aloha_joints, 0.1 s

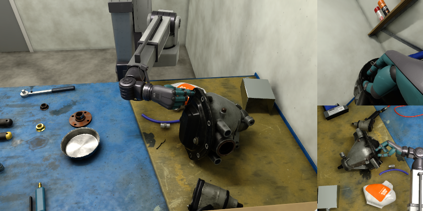R joints 108 92 162 93 -84 -21, 74 -670 1132, 97 19 -18, 24 -91 34, 3, tips 14 32 121, 17 64 123, 6 35 81, -9 31 74, -18 31 64. Torso joints 598. Camera -97 -1334 1703, 6 73 -69, 100 -8 0
[1.880, 1.603, 0.162, 1.623, -1.468, -0.367, 0.03, 0.014, 0.032, 0.121, 0.017, 0.064, 0.123, 0.006, 0.035, 0.081, -0.009, 0.031, 0.074, -0.018, 0.031, 0.064, 0.598]

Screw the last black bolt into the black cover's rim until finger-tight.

[1.881, 1.603, 0.162, 1.624, -1.468, -0.367, 0.00, 0.002, 0.037, 0.122, 0.028, 0.059, 0.122, 0.006, 0.035, 0.081, -0.009, 0.031, 0.074, -0.017, 0.031, 0.064, 0.598]
